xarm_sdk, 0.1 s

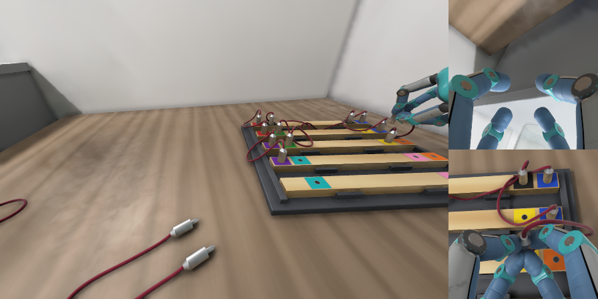R 460 -379 91, 71 1 -70, -51 -67 -54, 2, tips 0 -10 120, 14 0 122, 0 5 116, -4 0 116. L 464 459 212, 52 23 -82, -81 -16 -56, 34, tips 0 24 123, 24 0 123, 0 -24 123, -24 0 123. Base. Head -3 32. Camera 167 -5 199, 85 -4 -52, -5 -100 0
right.set_servo_cartesian([459.6, -379.0, 90.9, -142.5, -28.0, -57.4])
right.set_gripper_position(12)
right.move_thumb(0.0, -10.2, 119.7)
right.move_index(14.1, 0.0, 121.8)
right.move_middle(0.0, 5.0, 116.3)
right.move_ring(-3.7, 0.0, 115.8)
left.set_servo_cartesian([463.9, 458.9, 212.4, -145.8, 5.8, -74.6])
left.set_gripper_position(230)
left.move_thumb(0.0, 23.8, 123.2)
left.move_index(24.0, 0.0, 123.4)
left.move_middle(0.0, -23.7, 123.1)
left.move_ring(-23.6, 0.0, 123.2)
base.move(0.0, 0.0, 0.0)
head.move(-3.0, 31.5)

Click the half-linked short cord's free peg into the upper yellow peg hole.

right.set_servo_cartesian([460.1, -379.0, 88.7, -141.1, -28.8, -57.0])
right.set_gripper_position(0)
right.move_thumb(0.0, 18.2, 93.1)
right.move_index(-27.8, 0.0, 74.2)
right.move_middle(0.0, -26.0, 82.4)
right.move_ring(26.4, 0.0, 81.3)
left.set_servo_cartesian([464.2, 459.0, 212.2, -145.8, 5.8, -74.6])
left.set_gripper_position(234)
left.move_thumb(0.0, 24.2, 123.0)
left.move_index(24.0, 0.0, 123.6)
left.move_middle(0.0, -23.4, 123.4)
left.move_ring(-24.2, 0.0, 123.9)
